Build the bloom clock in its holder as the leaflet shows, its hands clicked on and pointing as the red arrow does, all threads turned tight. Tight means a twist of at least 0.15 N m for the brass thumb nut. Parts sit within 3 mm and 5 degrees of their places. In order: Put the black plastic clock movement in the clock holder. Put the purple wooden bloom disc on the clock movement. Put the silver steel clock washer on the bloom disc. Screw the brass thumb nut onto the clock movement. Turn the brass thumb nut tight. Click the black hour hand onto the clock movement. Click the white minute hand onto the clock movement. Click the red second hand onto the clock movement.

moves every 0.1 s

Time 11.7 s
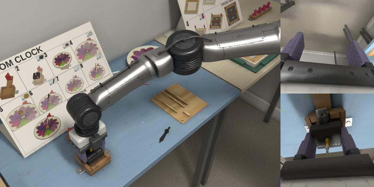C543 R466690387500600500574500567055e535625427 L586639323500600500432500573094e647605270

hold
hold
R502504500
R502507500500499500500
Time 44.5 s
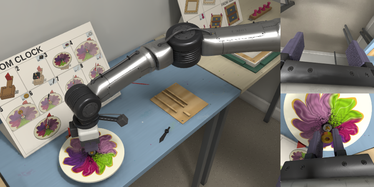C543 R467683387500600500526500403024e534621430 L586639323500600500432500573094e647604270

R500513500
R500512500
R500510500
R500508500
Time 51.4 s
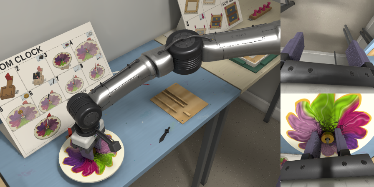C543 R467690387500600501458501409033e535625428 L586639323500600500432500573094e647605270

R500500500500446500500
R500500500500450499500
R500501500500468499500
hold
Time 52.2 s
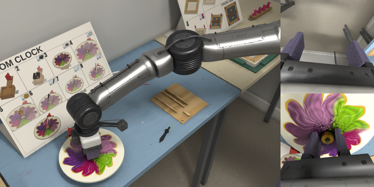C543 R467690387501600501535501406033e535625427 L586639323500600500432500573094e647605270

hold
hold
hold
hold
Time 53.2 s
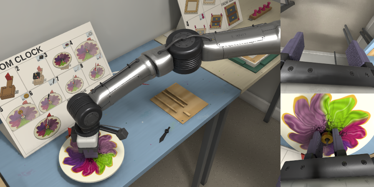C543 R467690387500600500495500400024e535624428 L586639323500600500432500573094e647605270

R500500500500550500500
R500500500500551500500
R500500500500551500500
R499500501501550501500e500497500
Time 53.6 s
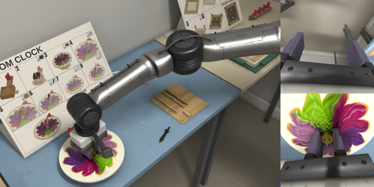C543 R467690387501600500427500432024e535625428 L586639323500600500432500573094e647605270

R499500501501551501500
R500500501500551500500
R500500500500551500500
R500500500501551500500e500498498
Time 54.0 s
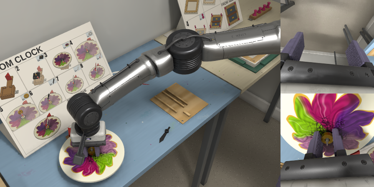C543 R467690387500600500400500493024e535625428 L586639323500600500432500573094e647605270

R500500500500551500500
R499500500500551500500
R499500501501550500500
R500500501501550500500
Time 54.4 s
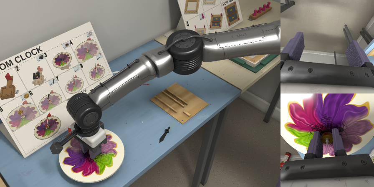C543 R467690387501600500430500571024e535625427 L586639323500600500432500573094e647605270

R500500500500551501500e498497501
R500500500500551501500
R500500501501551500500
R500500501501551500500
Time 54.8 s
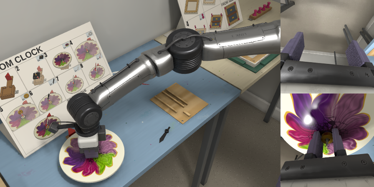C543 R467690387500600500499500600024e535624428 L586639323500600500432500573094e647605270

R500500500500551500500
R500500500500551500500e500498499
R500500500500551500500
R499500500501550500500
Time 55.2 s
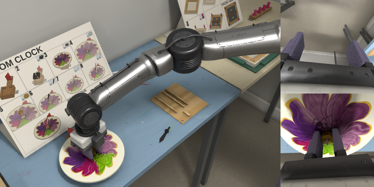C543 R467690387500600500569500572024e535624428 L586639323500600500432500573094e647604270

R500500501501550500500
R500500501500551500500e499497501
R500500501500551501500
R500500500501551500500
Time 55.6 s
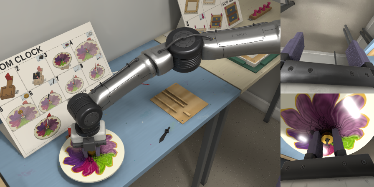C543 R467690387500600500599500514024e535623428 L586639323500600500432500573094e647605270

R499500500500551500500
R499500500500550500500
R500500501500547500510
R500500500500530500509e500498500
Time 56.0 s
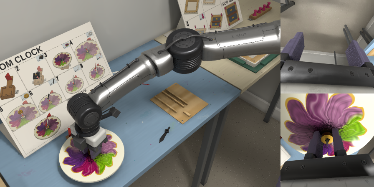C543 R467690387500600500579500438024e535624428 L586639323500600500432500573094e647605270

hold
hold
R500500500500496500500
R500500500500477500500
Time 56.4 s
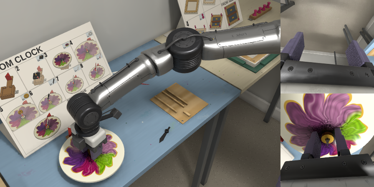C543 R467690387500600500581500441033e535623427 L586639323500600500432500573094e647605270

R500500500500457500500
R500500500500448500500
R500500500500446500500e500498500
R500500500500446500500
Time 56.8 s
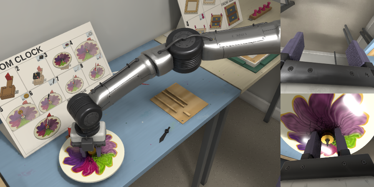C543 R467690387500600500600500504033e535624428 L586639323500600500432500573094e647605270

R500500500500445500500
R500501500500446500500
R500500500500446500500
R500500500500446500500e499498499
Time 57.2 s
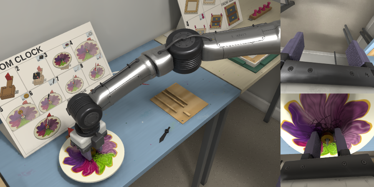C543 R467690387500600500557500582033e535624428 L586639323500600500432500573094e647605270

R500500500500445499500
R500499500500445500500
R500500500500446500500
R500500500500446500500
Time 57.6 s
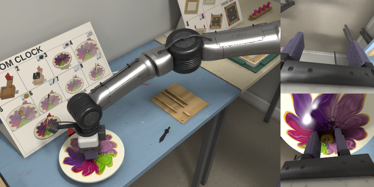C543 R467690387500600500488500599033e535624428 L586639323500600500432500573094e647605270

R500500500500446500500e499499499
R500500500500446500500
R500500500500446500500
R500501500500446500500
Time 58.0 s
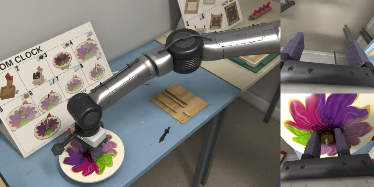C543 R467690387500600500419500559033e535624428 L586639323500600500432500573094e647605270

R500500500500446500500
R500500500500446500500e499498499
R500500500500446500500
R500500500500445500500
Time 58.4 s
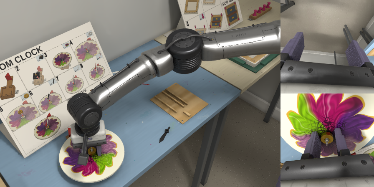C543 R467690387500600500404500471033e535624428 L586639323500600500432500573094e647605270

R500500500500445500500
R500500500500446500500
R500500500500446500500e499498499
R500500500500446500500
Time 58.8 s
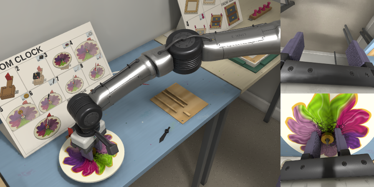C543 R467690387500600500457500410033e535625428 L586639323500600500432500573094e647605270

R499499500500446500500
R500500500500446500500
R500501500500450500500
R500500500500469500500
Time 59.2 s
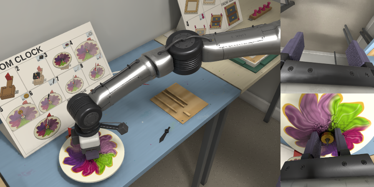C543 R467690387500600500530500405033e535625428 L586639323500600500432500573094e647605270

R500500500500489500500
hold
R500500500500500500500
R500500500500500500467
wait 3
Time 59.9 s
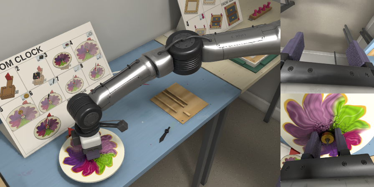C543 R467690387500600500534500406033e535625428 L586639323500600500432500573094e647605270

hold
hold
hold
hold
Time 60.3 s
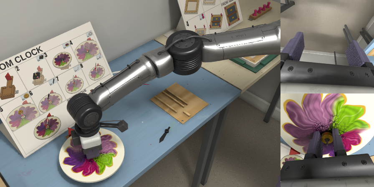C543 R467690387500600500534500406024e535625428 L586639323500600500432500573094e647605270

R500500500500523500500e499496499
R500500500500546500500
R500500500500553500500
R500500501501554500500
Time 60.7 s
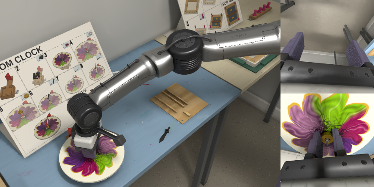C543 R467690387500600500471500404024e535625428 L586639323500600500432500573094e647605270

R500500501501555500500
R500500500500554500500e500498500
R500500500500554500500
R500500500501554500500
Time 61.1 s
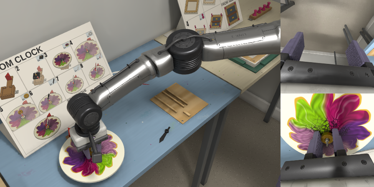C543 R467690387500600500415500448024e535625428 L586639323500600500432500573094e647605270

R500500500501554500500
R500500500500554500500e500498500
R500500500500554500500
R499500500501555500500
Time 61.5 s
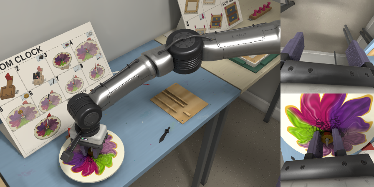C543 R467690387501600500407500536024e535624427 L586639323500600500432500573094e647605270

R499500500501554500500
R500500500500554501500e499498502
R500500500500554501500
R500500501500554500500
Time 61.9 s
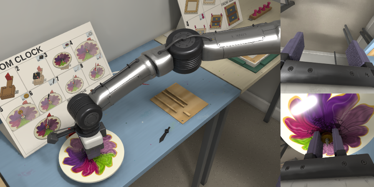C543 R467690387500600500454500589024e535624428 L586639323500600500432500573094e647605270

R500500501500554500500
R500500501500554500500e499498500
R500500500500555500500
R500500500501555500500
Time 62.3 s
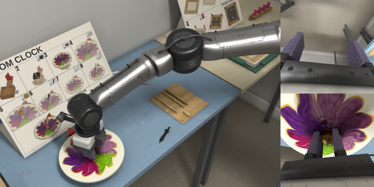C543 R467690387500600500543500590024e535624428 L586639323500600500432500573094e647605270

R500500501500554500500
R499500501500554500500e500498499
R499500501500554500500
R500500501500554500500
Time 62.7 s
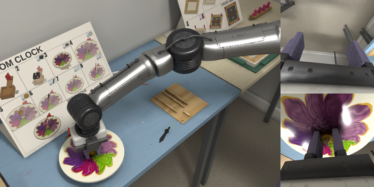C543 R467690387500600500595500530024e535624427 L586639323500600500432500573094e647605270

R500500501501554500500
R500500501501554500500
R500500500500554500500e499497498
R500500501500551500510
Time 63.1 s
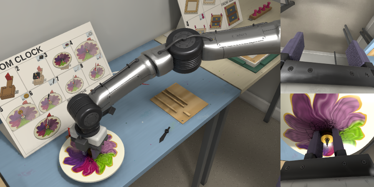C543 R467690387500600500592500460024e535624427 L586639323500600500432500573094e647605270

R500500500500532500509
hold
hold
R500500500500500500500
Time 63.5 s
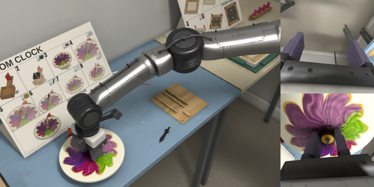C543 R467690387500600500577500436033e535623427 L586639323500600500432500573094e647605270

hold
R500500500500496500500
R500500500500478500500
R500500500500459500500
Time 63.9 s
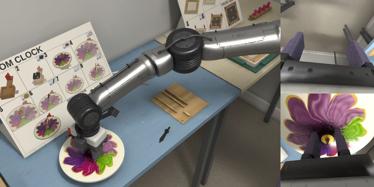C543 R467690387500600500589500455033e535624427 L586639323500600500432500573094e647605270

R500500500500450500500
R500500500500449500500e500498500
R500500500500448500500
R500499500500448500500
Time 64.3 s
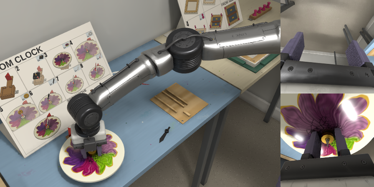C543 R467690387500600500595500531033e535624427 L586639323500600500432500573094e647605270

R500500500500448500500
R500500500500448499500
R500500500500449499500e500499497
R500500500500449500500
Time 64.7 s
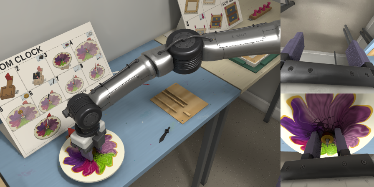C543 R467690387501600500546499589033e535624427 L586639323500600500432500573094e647605270

R500500500500448500500
R500500500500448500500
R500500500500448500500
R500500500500448500500e499498500
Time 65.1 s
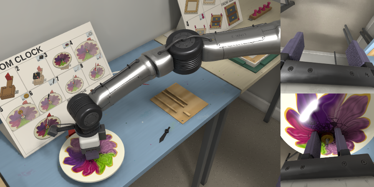C543 R467690387500600500469500595033e535625428 L586639323500600500432500573094e647605270

R500501500500449500500
R500500500500452500500
R500500500500470500500
hold
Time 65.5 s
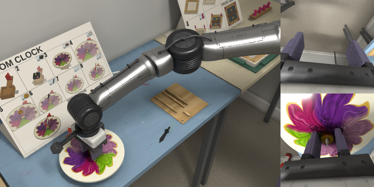C543 R467690387500600500423500564033e535624428 L586639323500600500432500573094e647605270

R500500500500499500500
R500500500500500500467
hold
hold
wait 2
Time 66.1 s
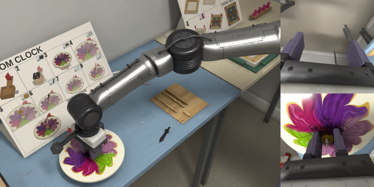C543 R467690387500600500423500564025e535624428 L586639323500600500432500573094e647605270

hold
hold
hold
hold
R500500500500522500500
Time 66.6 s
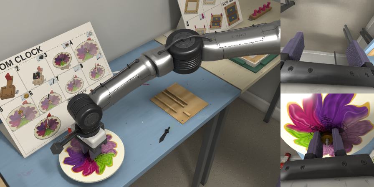C543 R467690387500600500426500567024e535624428 L586639323500600500432500573094e647605270

R500500500500544500500
R500500500500551500500e499498498
R500500500500551500500
R500500500500552500500
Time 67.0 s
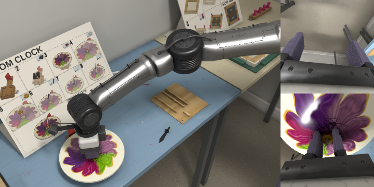C543 R467691387500600500494500600024e535624427 L586639323500600500432500573094e647605270

R500500500500552500500
R500500500500552500500e500498500
R500500500500551500500
R500500500500545500500
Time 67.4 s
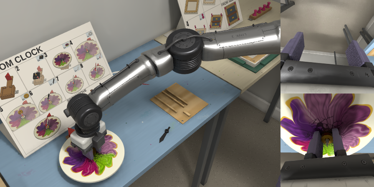C543 R467691387500600500565500576024e535624427 L586639323500600500432500573094e647605270

R500500500500538500500
R499500501500535500500
R499500500501535500500
R499500500501536500500e501497498
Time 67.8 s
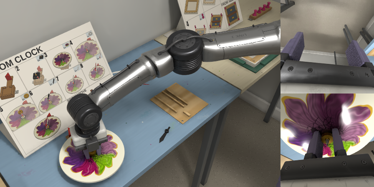C543 R467691387501600501594499533024e535625427 L586639323500600500432500573094e647605270

R499500500500536501500
R499500500500536501500
R500500499500536500500
R499500499500535500500
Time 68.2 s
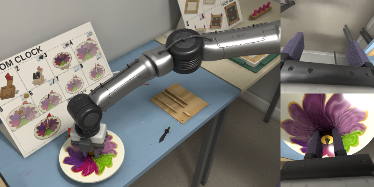C543 R467691387501600501598500481025e535624427 L586639323500600500432500573094e647605270

R499500500500533500500
R499500501500522501500
hold
R499500500500502500500
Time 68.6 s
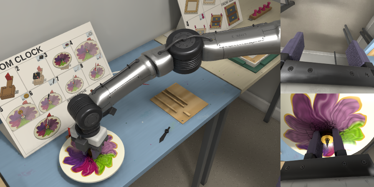C543 R467691387500600500590500457025e535624427 L586639323500600500432500573094e647605270

hold
hold
R499500500500500500511
hold
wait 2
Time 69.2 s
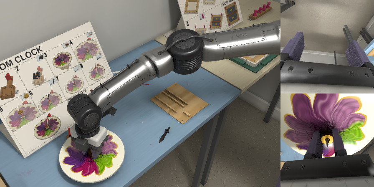C543 R467691387500600501590500457030e535624427 L586639323500600500432500573094e647605270

hold
hold
hold
hold
R500493500
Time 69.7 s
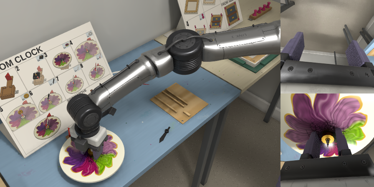C543 R467691387500600501590500457036e535624427 L586639323500600500432500573094e647605270

R500486500500499500492e499489505
R501479501500493500500
R503475502500485500500
R511478506500477500500
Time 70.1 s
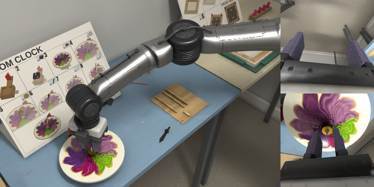C543 R468681388500600501596500472028e534619431 L586639323500600500432500573094e647605270

R519484509500470500500
R524492513500466499500
R526497513500465499500e507493536
R526500513500466499500e507493532
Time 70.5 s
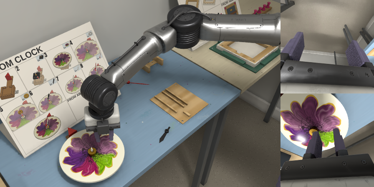C543 R478678393500600501597500522028e536615446 L586639323500600500432500573094e647605270

R526502513500466499500
R526504513500466499500
R526504513499466499500
R526504513499466499500
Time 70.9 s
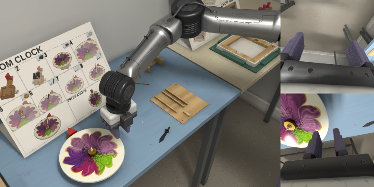C543 R490679399500600500573500568028e539614459 L586639323500600500432500573094e647605270

R526504513500466500500
R526504513500466500500
R526504513500466499500
R525504513500466499500
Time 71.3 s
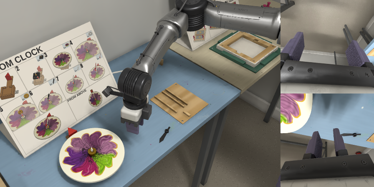C543 R501681405500600500530500595028e544614470 L586639323500600500432500573094e647605270

R525503512500466500500
R526503512500466500500
R526504513500466500500
R526505513500466499500
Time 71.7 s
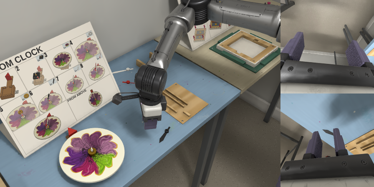C543 R512682410500600500478500598028e549614479 L586639323500600500432500573094e647605270

R525505513500467499500
R524507512500467500500
R524509512500466500500
R522513511500467500500
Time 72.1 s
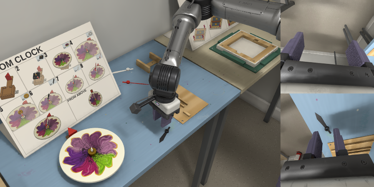C543 R523686416500600500433500574028e554613486 L586639323500600500432500573094e647605270

R518516509500470500500
R511515505500477500500
R504511502500484499500
R501506500
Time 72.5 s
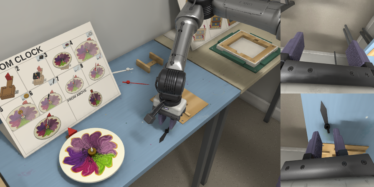C543 R527691418500600500414500551028e556614488 L586639323500600500432500573094e647605270

R500502500500498500500
hold
hold
R500505500
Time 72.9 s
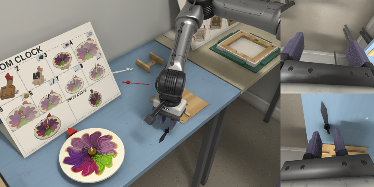C543 R527692418500600500413500549028e555614488 L586639323500600500432500573094e647604270

R500511500
R500517500
R500520500
R500517500
